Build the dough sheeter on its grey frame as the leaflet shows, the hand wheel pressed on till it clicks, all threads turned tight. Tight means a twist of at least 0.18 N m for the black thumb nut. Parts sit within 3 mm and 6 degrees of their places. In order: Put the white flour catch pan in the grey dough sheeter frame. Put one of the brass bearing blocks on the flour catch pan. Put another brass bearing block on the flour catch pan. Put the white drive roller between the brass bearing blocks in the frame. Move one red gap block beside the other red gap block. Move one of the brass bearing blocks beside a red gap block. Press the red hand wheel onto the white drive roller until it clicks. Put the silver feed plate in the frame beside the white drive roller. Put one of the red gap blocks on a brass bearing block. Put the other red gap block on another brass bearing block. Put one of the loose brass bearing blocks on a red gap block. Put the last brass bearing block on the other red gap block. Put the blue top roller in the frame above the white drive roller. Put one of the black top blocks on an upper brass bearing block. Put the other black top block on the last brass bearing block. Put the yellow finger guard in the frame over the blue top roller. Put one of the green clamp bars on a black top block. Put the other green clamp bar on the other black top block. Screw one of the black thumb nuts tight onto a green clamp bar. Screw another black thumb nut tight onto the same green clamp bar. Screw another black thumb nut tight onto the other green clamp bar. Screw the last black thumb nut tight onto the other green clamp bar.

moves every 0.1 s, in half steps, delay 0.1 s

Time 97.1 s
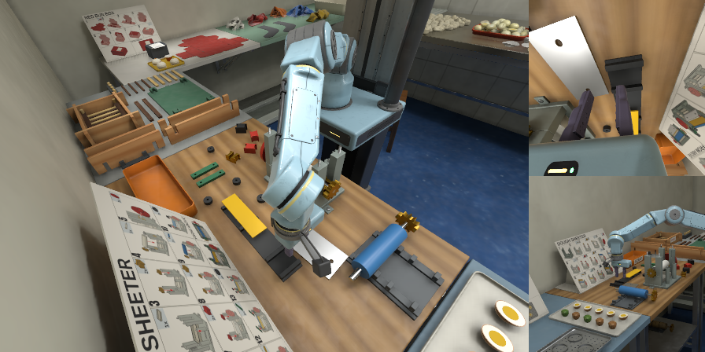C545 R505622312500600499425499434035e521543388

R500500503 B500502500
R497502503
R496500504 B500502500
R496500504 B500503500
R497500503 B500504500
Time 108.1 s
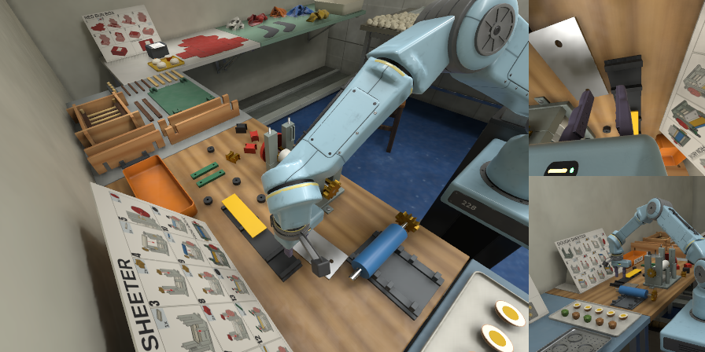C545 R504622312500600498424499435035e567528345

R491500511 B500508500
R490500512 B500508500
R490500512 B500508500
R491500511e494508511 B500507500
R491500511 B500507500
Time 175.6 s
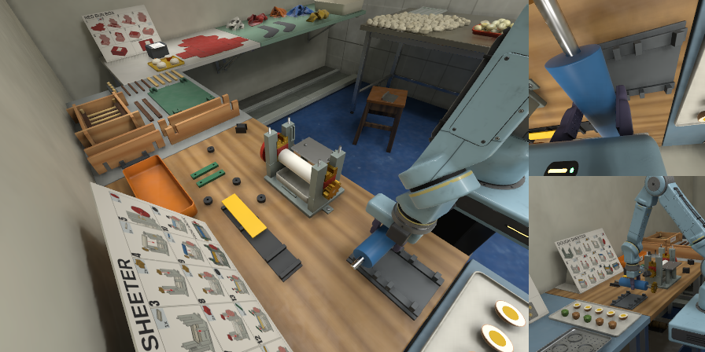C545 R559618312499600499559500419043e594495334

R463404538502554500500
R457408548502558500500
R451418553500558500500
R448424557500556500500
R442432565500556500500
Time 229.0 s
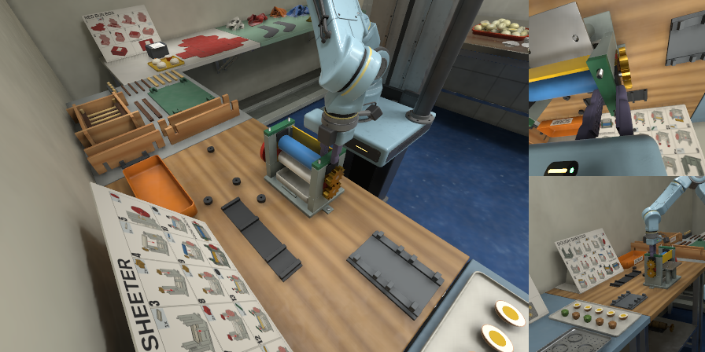C545 R531591351501600499561499421019e524496420

hold
hold
hold
R501496498
R502486497
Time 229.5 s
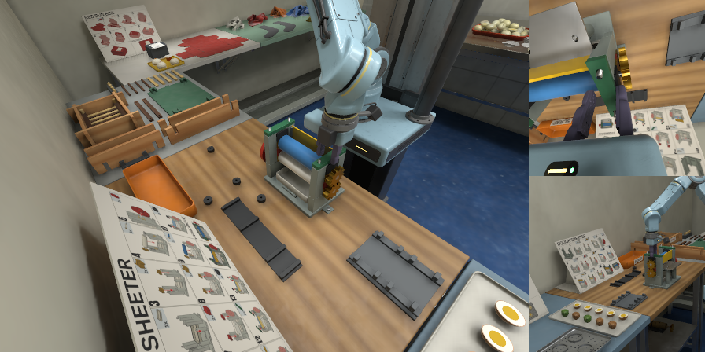C545 R531591351501600499561499421030e524496420

R498470499
R489450505500498500500
R467454516500488500500
R435478531500474500500e476500542
R413504537500460500500e457514545
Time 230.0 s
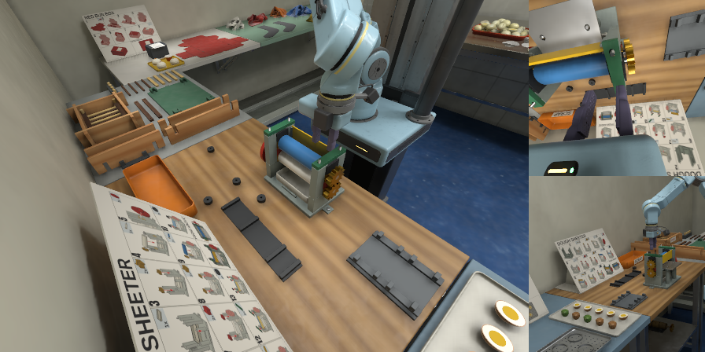C545 R526582353501600499567499425030e526493425

R411520541500454500500e450522541
R415530539500452500507
R415536539500450500500
R418542538500450500500
R419546536500448500500
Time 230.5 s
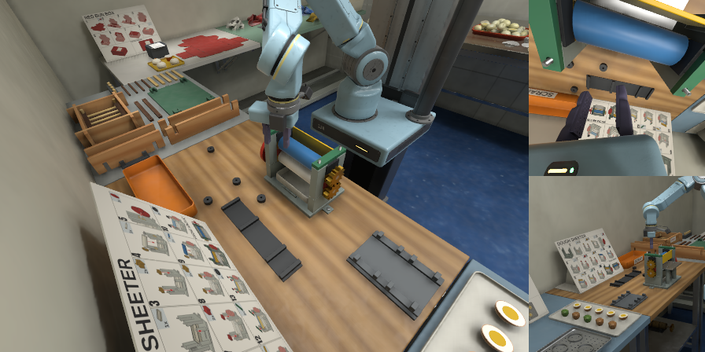C545 R500591365501600499594499466037e510501437

R422550536500450500500
R426556534500450500500
R428562533499450502500e447554527
R432566531499450502500
R441572530500452500500
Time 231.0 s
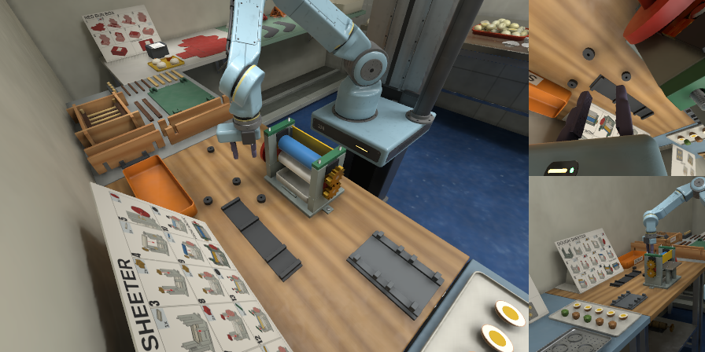C545 R481605374501600499600500509037e499512443

R450580524500456500500
R464576517499468502500
R479564510499482502500
R492542504
R497518501
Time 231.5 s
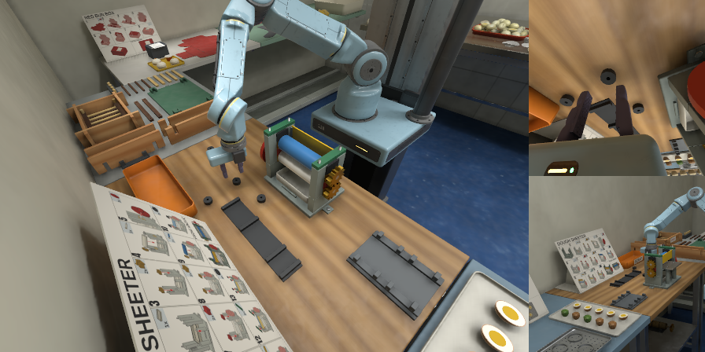C545 R471624379500600499592500539037e489526445

R500502500500500500500
hold
hold
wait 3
R501512498e493512503
R503524499
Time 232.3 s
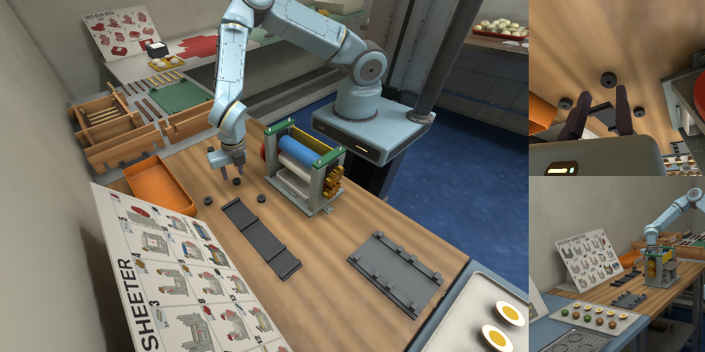C545 R471625379500600499592500539037e488527444

R502532501
R500530500
R498524499
R497518498500500500463
R498510499
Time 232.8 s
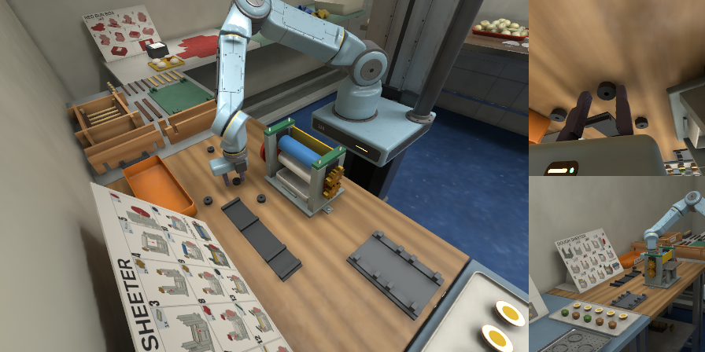C545 R471633379501600499592500539037e486532443

hold
hold
hold
hold
R500496500
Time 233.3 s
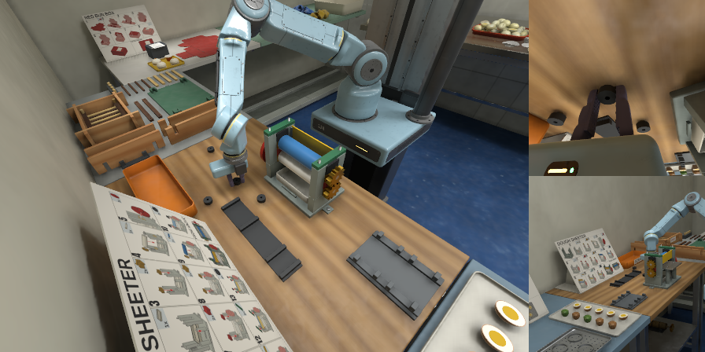C545 R471634379500600499592500539023e485533443

R500476500
R502450501500496500500
R508422503500480500500e521454522
R514406507500462500500e528446529
R521402512500448500500e533442533
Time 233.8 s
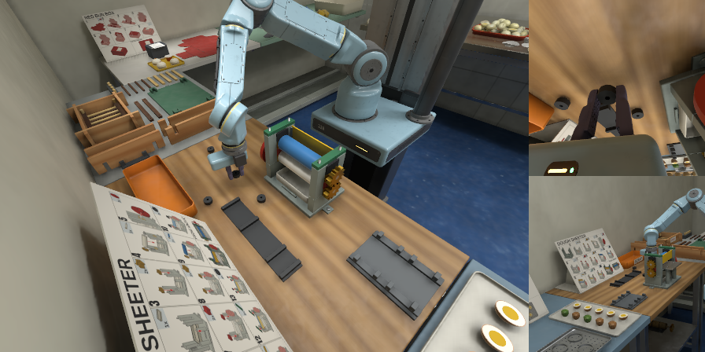C545 R471623379500600499589500545023e488527445

R530400513500440500500e537442535
R536402515501438498500
R541406518501438498500
R547410523500438500500
R554416528500440500500e547454545
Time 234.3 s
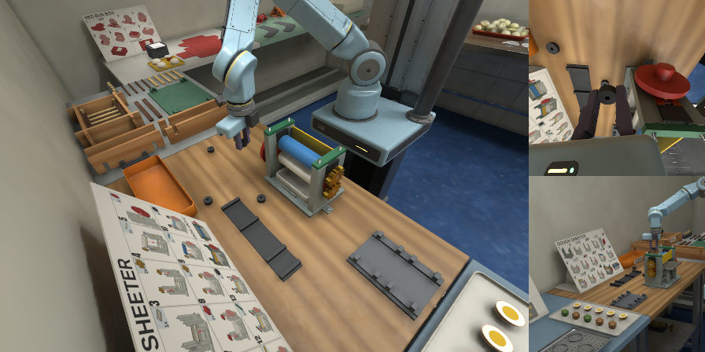C545 R480596383500600499552501585023e500510455

R564426530501440498500
R574440534499438497500
R583466538499442497500
R582498540501450498500e525484541
R564524530501466498500e506500526
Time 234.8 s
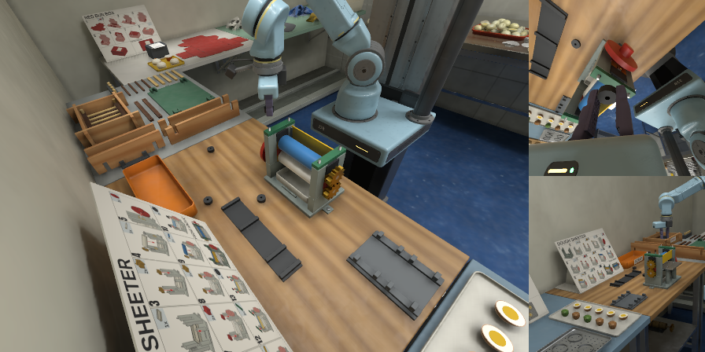C545 R499578391500600498498502600023e513498467

R539536517501484498500e493508510
R519528508e492508502
Re494502501
hold
hold
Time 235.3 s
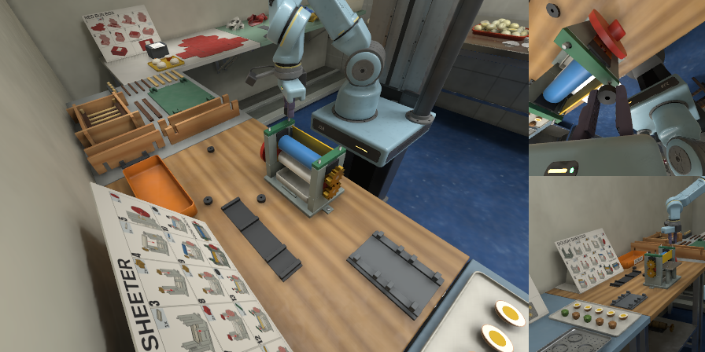C545 R509583396500600499481501598023e513499470

hold
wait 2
R498502499500478500500
R497504498500454500500
R495504497498446499500
R495504497498448499500
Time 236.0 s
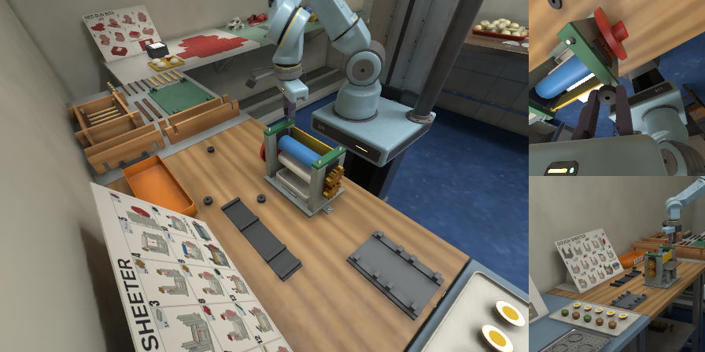C545 R508584396500600499465501594023e511500471

R497506498500466500500
R499510497500484500500
R500512500
R500514500500504500500
R503514502502534501500
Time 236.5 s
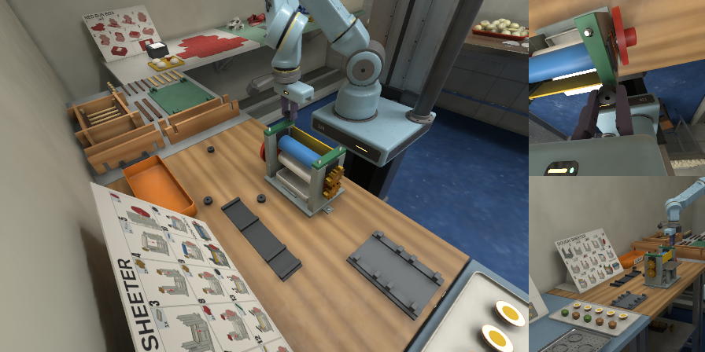C545 R508586395501600498441502580023e508503471

R505514503502566501500e510490492
R508514503502586501500
R509514504500598500500
R511514502500602500500
R509514501503600499500
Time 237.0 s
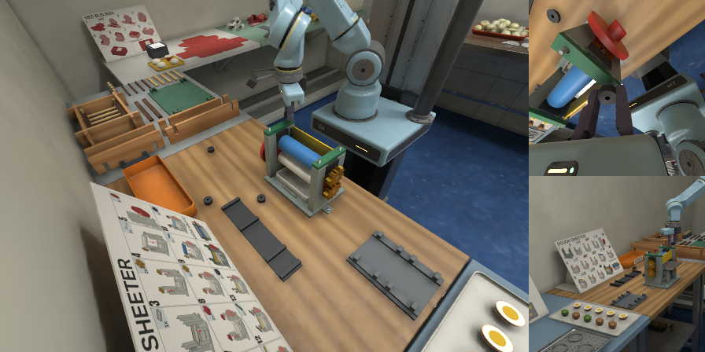C545 R509586395500600497497503600023e513498469

R510514500503602499500e527476472
R509514497502604501500e528478471
R509514494500606500500
R507514493501608498500
R506514492501610498500
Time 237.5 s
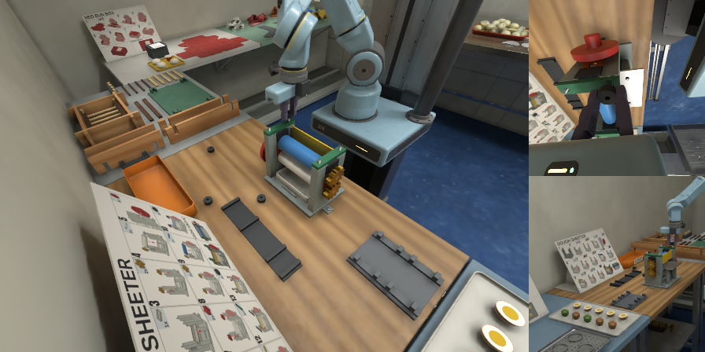C545 R511586394498600498580503559023e523490463

R504514491500614500500e528482459
R500514490500618500500e523486460
R497504491500616500500e528484463
R494502491502614501500e527488465
R493502493501616503500e524490468
